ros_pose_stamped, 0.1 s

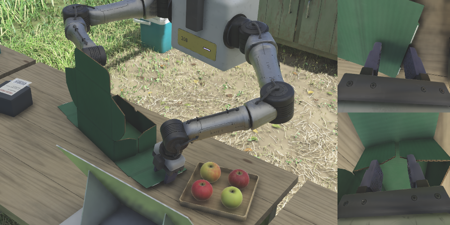R 532 -62 891, 2 0 -100, -100 8 -2, 47. L 564 341 825, -3 -26 -97, 10 96 -26, 44. Base. Camera 1420 1268 1846, -58 -62 -54, -74 68 1
right_pose: {position: {x: 0.5319, y: -0.0621, z: 0.8911}, orientation: {x: -0.677, y: 0.736, z: -0.007, w: 0.006}}
right_gripper: {position: 0.0472}
left_pose: {position: {x: 0.5644, y: 0.3410, z: 0.8247}, orientation: {x: -0.050, y: -0.990, z: 0.131, w: 0.008}}
left_gripper: {position: 0.0439}
base: {forward: 0.0000, left: 0.0000, turn_left: 0.000}

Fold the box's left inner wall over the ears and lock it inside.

right_pose: {position: {x: 0.5289, y: -0.0629, z: 0.8801}, orientation: {x: -0.679, y: 0.735, z: -0.001, w: -0.001}}
right_gripper: {position: 0.0476}
left_pose: {position: {x: 0.5623, y: 0.3363, z: 0.8215}, orientation: {x: -0.051, y: -0.987, z: 0.155, w: 0.006}}
